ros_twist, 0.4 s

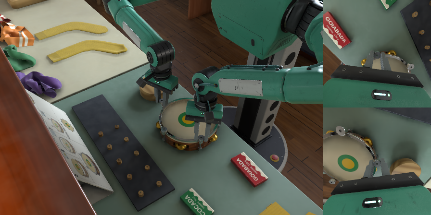R 499 -3 89, 0 0 -100, 35 -94 0, 21. L 494 213 89, 15 15 -98, 69 -72 0, 21. Base. Camera 968 675 877, -40 -58 -71, -82 58 -1

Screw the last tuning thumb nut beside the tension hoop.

right_twist: {linear: {x: -0.023, y: -0.005, z: -0.007}, angular: {x: 0.00, y: 0.00, z: 0.00}}
right_gripper: {position: 0.011}
left_twist: {linear: {x: -0.014, y: -0.016, z: -0.007}, angular: {x: 0.00, y: 0.00, z: 0.00}}
left_gripper: {position: 0.011}
cmd_vel: {linear: {x: 0.000, y: 0.000}, angular: {z: 0.000}}
